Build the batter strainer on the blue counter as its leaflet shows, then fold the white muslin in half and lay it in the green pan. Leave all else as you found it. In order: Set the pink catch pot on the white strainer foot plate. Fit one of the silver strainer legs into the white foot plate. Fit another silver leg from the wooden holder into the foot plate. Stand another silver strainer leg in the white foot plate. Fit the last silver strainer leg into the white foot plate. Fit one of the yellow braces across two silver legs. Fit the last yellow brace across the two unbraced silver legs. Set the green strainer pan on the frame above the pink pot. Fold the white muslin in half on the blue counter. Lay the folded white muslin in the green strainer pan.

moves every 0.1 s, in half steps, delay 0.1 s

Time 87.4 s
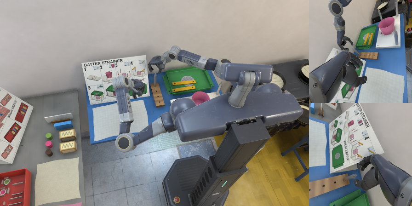C556 R509812529500600500411500546036t515521624i524572625m506572625r490540566l479539559e605760488 L483797468500600500440500420036t515479624i521428625m504428625r488427622l472425609e473778381

R505498497
hold
hold
hold
hold
R503518498500498500500t500505500i499495500m500496500
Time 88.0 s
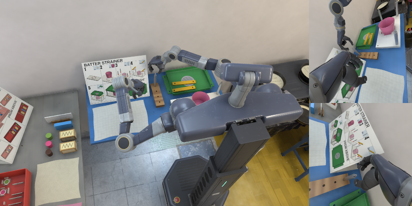C556 R509812529500600500411500546036t515521624i524572625m506572625r490540566l479539559e606760489 L483797468500600500440500420036t515479624i521428625m504428625r488427622l472425609e473778381

R505540497
R505556497i500495500m500496500
R504560499t500504500i500495500m500496500e486522490
R502552499i500495500m500496500
R502536496t500504500i500495500m500496500
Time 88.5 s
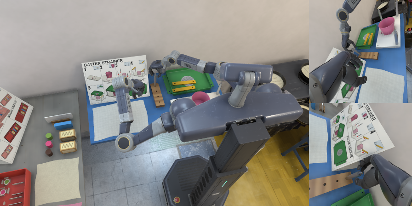C556 R509823529500600500411500545025t515526624i524566625m506567625r490540566l479539559e605765487 L483797468500600500440500420036t515479624i521428625m504428625r488427622l472425609e473778381

R503518498t500504500i500495500m500495500
Rt500504500i500495500m500495500
Rt500504500i500495500m500495500
Rt500504500i500495500m500495500
Rt500501500i500499500m500499500
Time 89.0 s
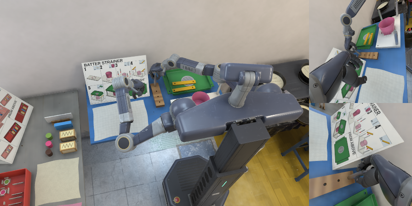C556 R509829529500600500411500545013t515531624i524558626m506560625r490540566l479539559e604767486 L483797468500600500440500420036t515479624i521428625m504428625r488427622l472425609e473778381

Rt501508497i499497498m500497498r500501499l500501499
Rt501516494i498494497m500494496r500500497l500500498
Rt502520493i498491497m499491496l501500497
Rt501515495i499492497m499492496r500500497l501500497
Rt501511497i499494498m500493497r500500497
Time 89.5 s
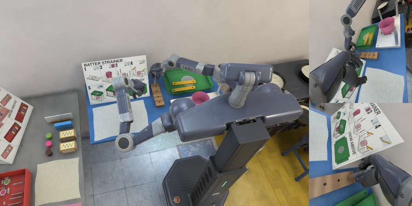C556 R509829529500600500411500545009t516534624i523557625m506560625r490540563l479539557e604767486 L483797468500600500440500420036t515479624i521428625m504428625r488427622l472425609e473778381

Rr500500497l500500498
Rr500500497l500500498
R502496496t501512496l500500498
R502494496r500501497l500501498
hold
